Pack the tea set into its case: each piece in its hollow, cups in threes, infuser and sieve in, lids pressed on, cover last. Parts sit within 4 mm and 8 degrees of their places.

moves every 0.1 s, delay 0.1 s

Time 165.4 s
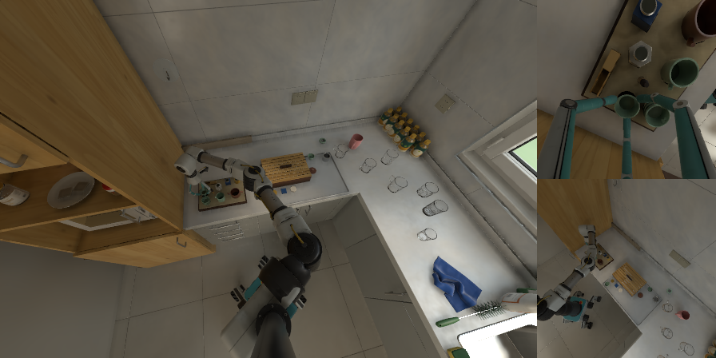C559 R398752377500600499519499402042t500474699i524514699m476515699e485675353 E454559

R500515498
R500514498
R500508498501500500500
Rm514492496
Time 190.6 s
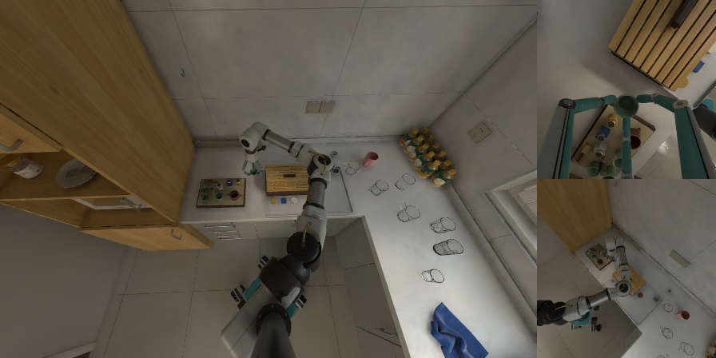C560 R471731399500600500508500400042t500472699i524514699m476514699e550667364 E454559

R426500481500502500500
R426500481501502500500
R426500481
R425500481501502501500
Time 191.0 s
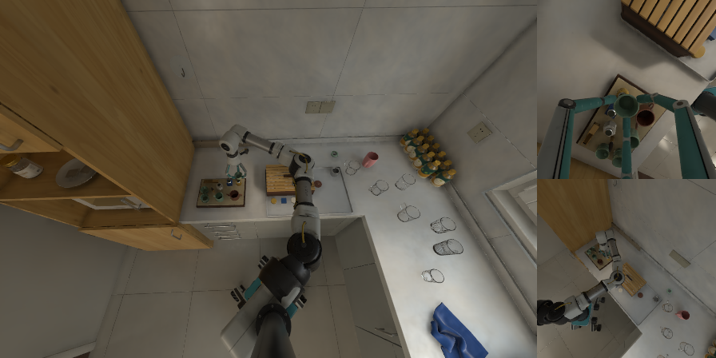C560 R448732393500600500506500400042t500472699i524514699m476514699e530669366 E454559

R425501481
R425501481501502501500
R426502481
R426505481501502500500
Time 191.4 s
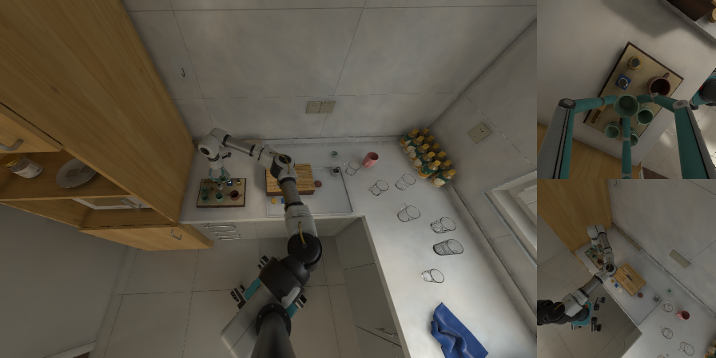C560 R425733388500600500504500400042t500472699i524514699m476514699e508669363 E454559

R431511482
R438518484501502500500
R452525487
R469527491501501501500
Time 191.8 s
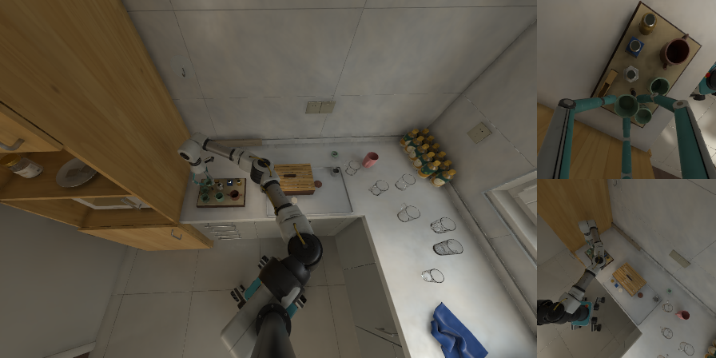C559 R404737383501600500502500400042t500472699i524514699m476514699e487669356 E454559

R485523495
hold
hold
hold
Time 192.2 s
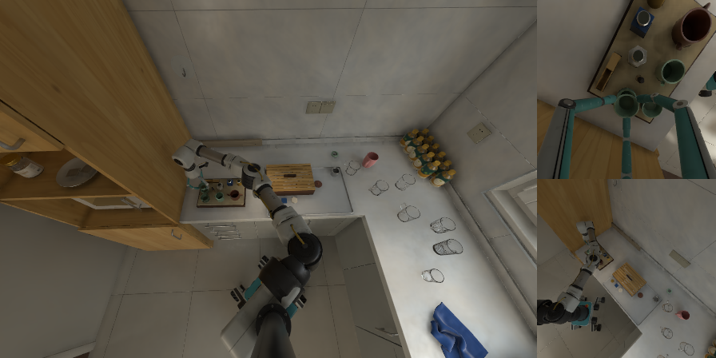C559 R398744382500600500501500400042t500472699i524514699m476514699e484671354 E454559

R500499498
hold
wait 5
R501501498
R501504498499500500500
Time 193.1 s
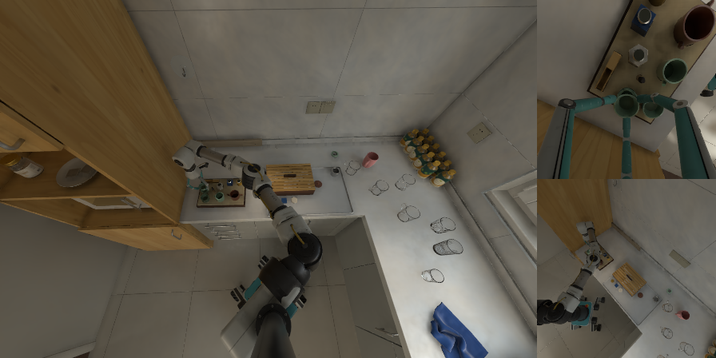C559 R398744382500600500501500400042t500472699i524514699m476514699e484671354 E454559

R501505498
R501505498
R501509498
R501514498
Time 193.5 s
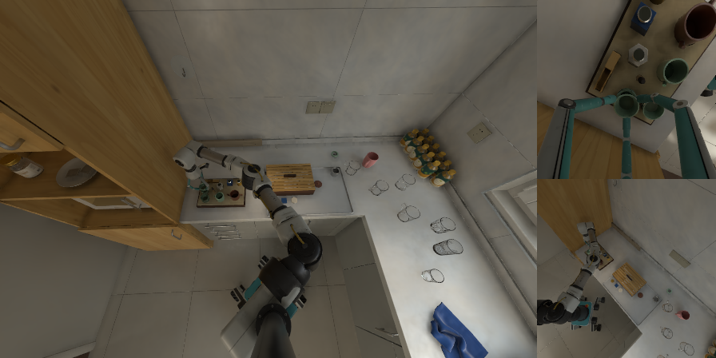C559 R398746382500600499501499400042t500472699i524514699m476514699e484672353 E454559

R501515499
R500513499
R500507499t500509499i485493496
R500503498
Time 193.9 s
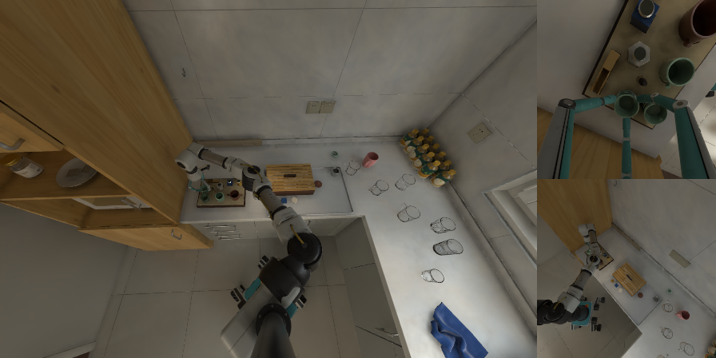C559 R398751382500600499501499400042t500472699i524514699m476514699e483675353 E454559

hold
hold
hold
Rt500505499i493496498m507495498
Rt500501500i500500501m500500501
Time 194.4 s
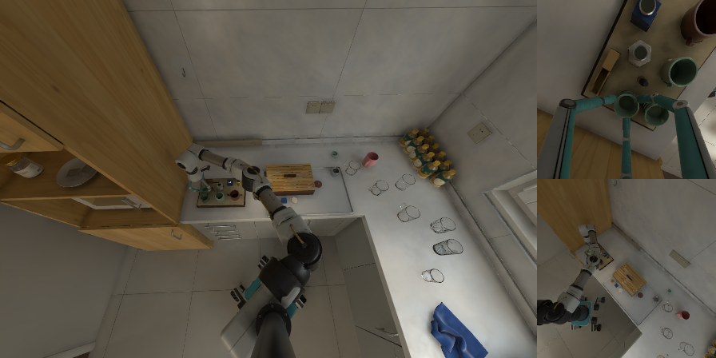C559 R398752382500600499501499400043t500472699i523514699m476514699e483675353 E454559

Rt500499500i501501500m499501500
Rt500498500i501501500m499501500
Rt500497500i501501499m499501499
Rt500497500i502501500m498501500
Rt500492500i507504500m493504500
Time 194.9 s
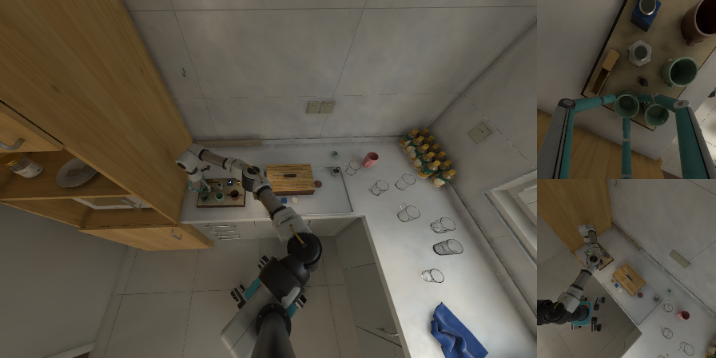C559 R398752382500600499501499400049t500468700i526516699m474515699e483675353 E454559

Rt500490500i511506500m490506500
Rt500492500
Rt500496500
Rm498501500
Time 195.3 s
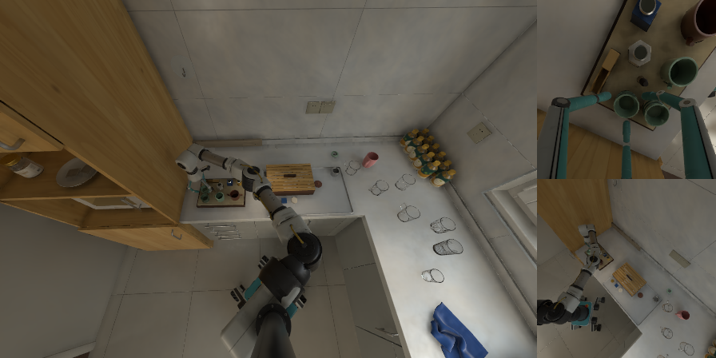C559 R398752382500600499501499400070t500459700i536521699m464521699e483675353 E454559

hold
R502492499
R504479499
R515468501
R533463504
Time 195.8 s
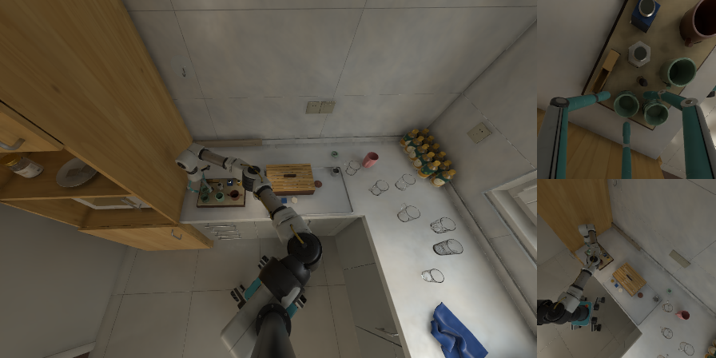C559 R399749382500600500501500400072t500458699i536522699m463521699e485673354 E454559

R551468507
R564476509
R570485510
R573491510
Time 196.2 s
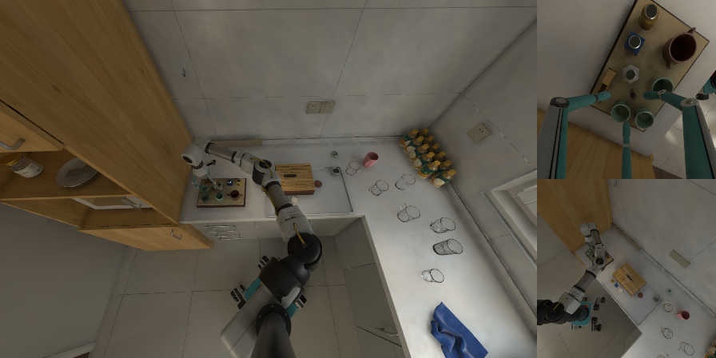C559 R414739385499600500501500400072t500458699i536522699m463521699e504672362 E454559

R574494510
R574496510
R574496510
R573496511
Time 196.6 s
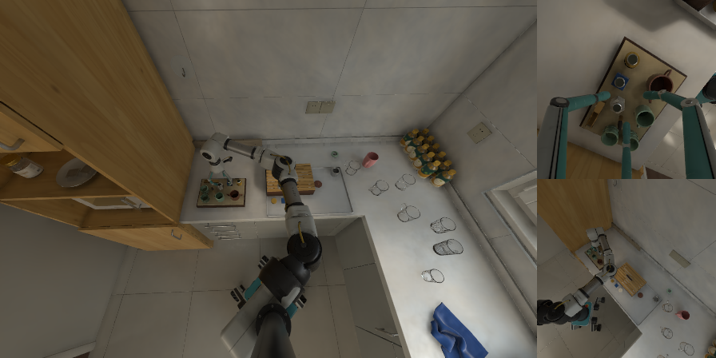C559 R440738389499600500501500400072t500458699i536522699m463521699e526672366 E454559

R573496510
R573497510
R574497510
R574497510
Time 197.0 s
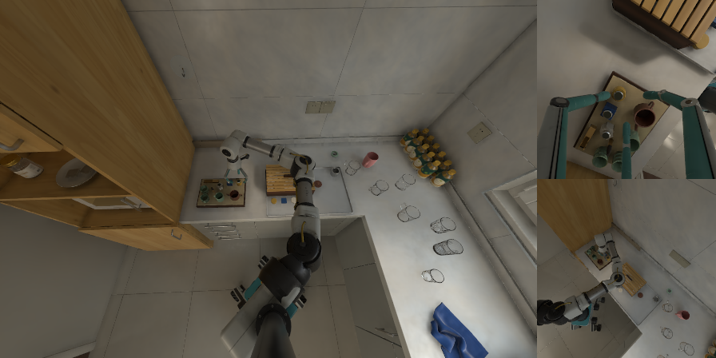C559 R460737392499600500501500400072t500458699i536522699m463521699e547670364 E454559

R574496511
R573496511
R573496511
R573497511
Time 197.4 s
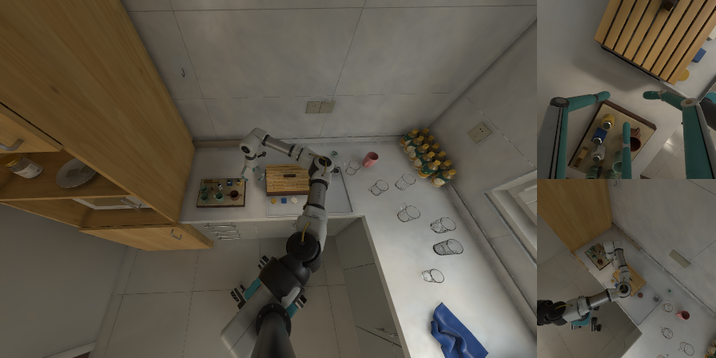C559 R483737396499600500501500400072t500458699i536522699m463521699e567666359 E454559

R573496511
R574496510
R573496510
R574496510
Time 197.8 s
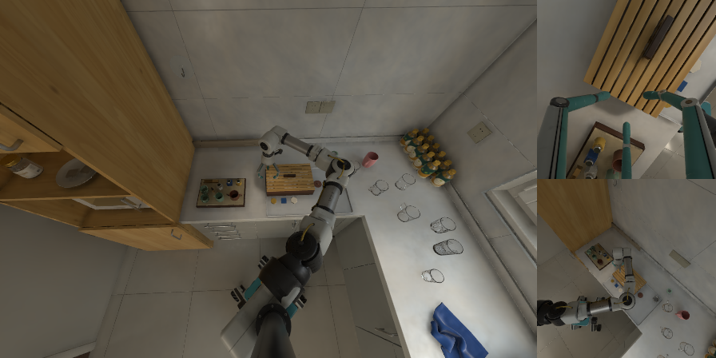C559 R505736400500600500501500400072t500458699i536522699m463521699e583660351 E454559

R573496511
R574496511
R574496511
R574496511e528482473
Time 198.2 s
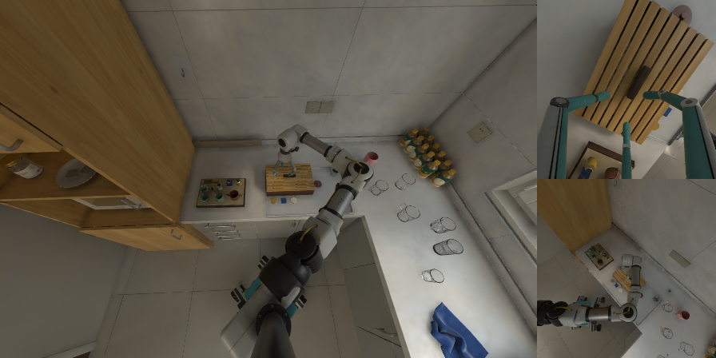C559 R528736404500600499501499400072t500458699i536522699m463521699e594653341 E454559

R573496510e524486475
R573497511
R574497510
R574497511
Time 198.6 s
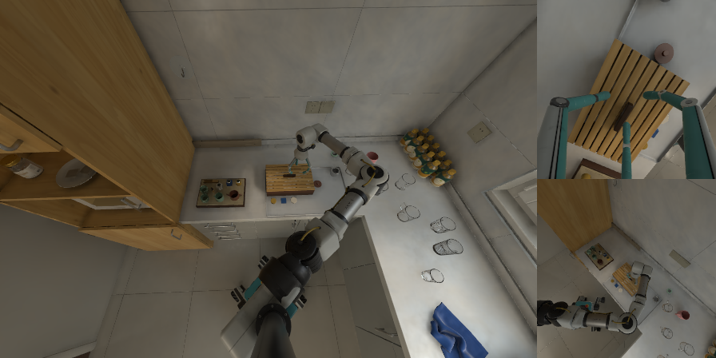C559 R551735408500600499501499400072t500458699i536522699m463521699e601648333 E454559

R574496510
R573496510
R573496511
R574496511
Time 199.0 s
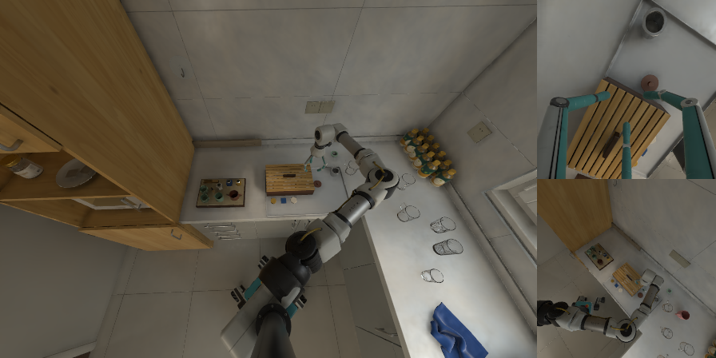C559 R574734412499600499501499400072t500458699i536522699m463521699e605645328 E454559

R574498510501500499500
R573501510e499507503
R570509510e495512509
R565520509e491516515
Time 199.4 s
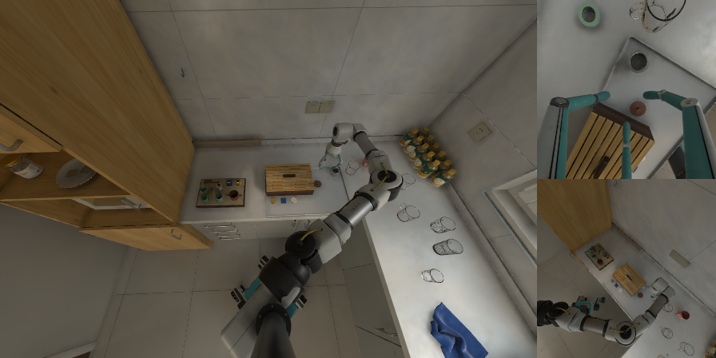C559 R598735416499600499501499400072t500458699i536522699m463521699e606645328 E454559

R552528507e489519517
R536532504
R519526502
R508516500
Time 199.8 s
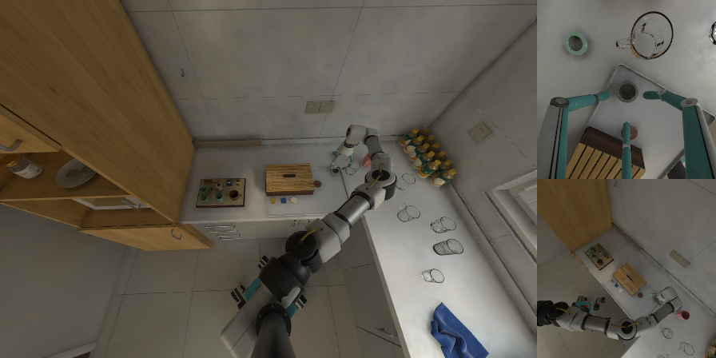C559 R613743418499600499501499400072t500458699i536522699m463521699e603649331 E454559

hold
R500501498
hold
hold
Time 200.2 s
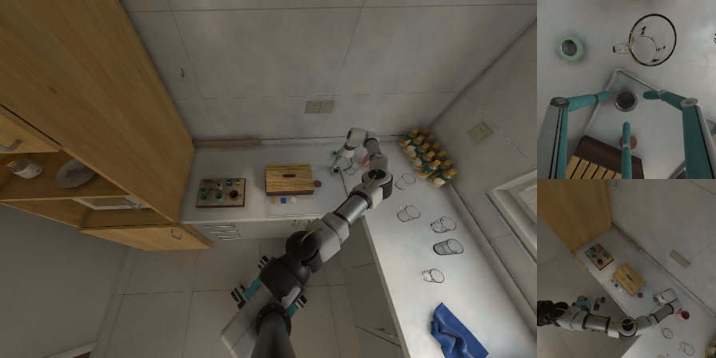C559 R615747419500600500501500400072t500458699i536522699m463521699e603650331 E454559

hold
hold
hold
R497499498
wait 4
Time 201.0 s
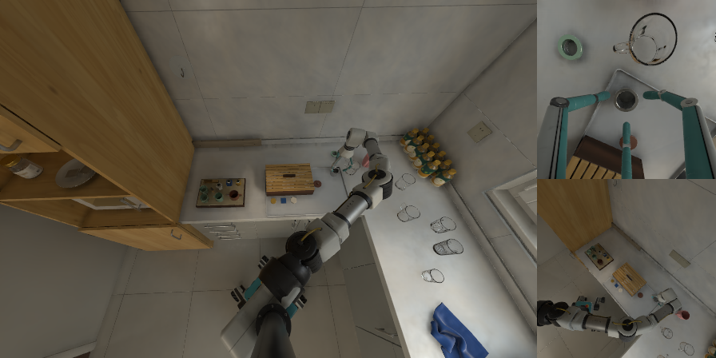C559 R614747419500600500501500400072t500458699i536522699m463521699e603650331 E454559

R498508498t500503500i497498500m503498500
R497517498t500507499i491495499m509495499
R497522498t500502500i498498500m503498500
R498521498t500498500i502501500m498501500
R499514498
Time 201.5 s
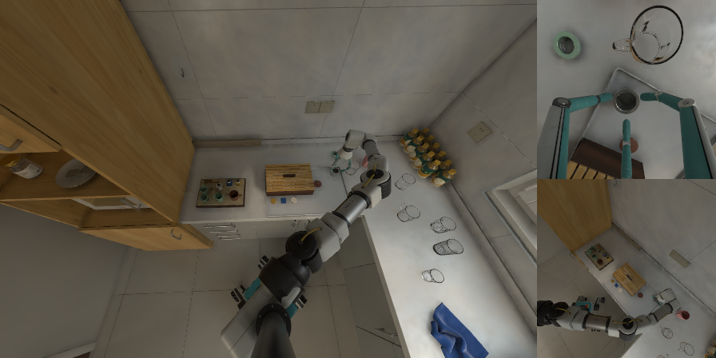C560 R614752419500600500501500400061t500462699i532518699m469518699e602651333 E454559

hold
hold
hold
hold
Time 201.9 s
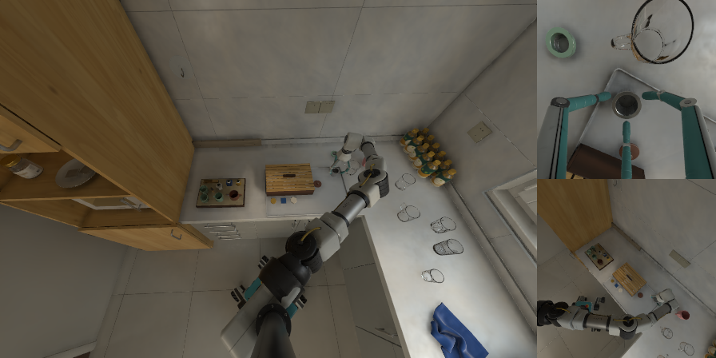C559 R614755419500600500501500400068t500459699i535520699m465520699e601652333 E454559

Rt500505500i496498500m504498500
hold
Rt500505500m504498500
Rt500505500i497498500m504498500
Rt500505500i497498500m504498500
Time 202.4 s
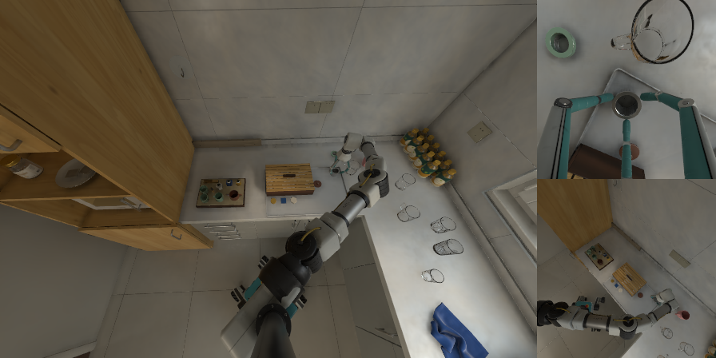C559 R614755419500600500501500400057t500466699i531518699m470518699e601652333 E454559

Rt500505500i496498500m504498500
Rt500502500
Rt500506498i491495498m509494498
Rt500508498i489493498m511493497
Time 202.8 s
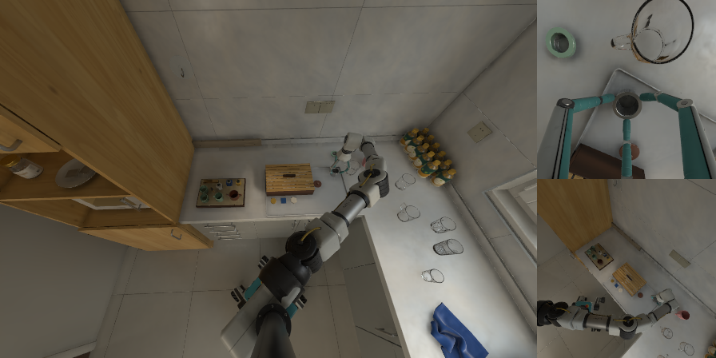C559 R614755419500600500501500400054t500468699i530518699m471517700e601652333 E454559

hold
R499493497i490494498
R499484497m509494498
R498470497
